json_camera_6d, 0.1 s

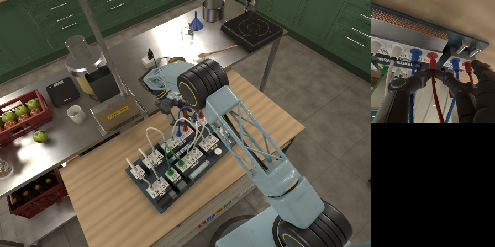R -10 -10 1177, 56 69 46, 53 -72 44, 3, tips 0 -14 176, 30 94 176, 0 12 178, -30 95 176. Base. Camera 1087, -7 -55 -83
{"arm": {"position": [-0.010, -0.010, 1.177], "rotation": [-0.639, 0.006, 0.769, 0.528, -0.724, 0.444], "gripper": 0.003, "thumb": [0.000, -0.014, 0.176], "index": [0.030, 0.094, 0.176], "middle": [0.000, 0.012, 0.178], "ring": [-0.030, 0.095, 0.176]}, "base": [0.000, 0.000, 0.000]}

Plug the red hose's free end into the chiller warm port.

{"arm": {"position": [-0.007, -0.006, 1.179], "rotation": [-0.639, 0.005, 0.769, 0.528, -0.725, 0.443], "gripper": 0.000, "thumb": [0.000, 0.017, 0.157], "index": [0.030, 0.094, 0.177], "middle": [0.000, -0.036, 0.144], "ring": [-0.030, 0.095, 0.176]}, "base": [0.000, 0.000, 0.000]}
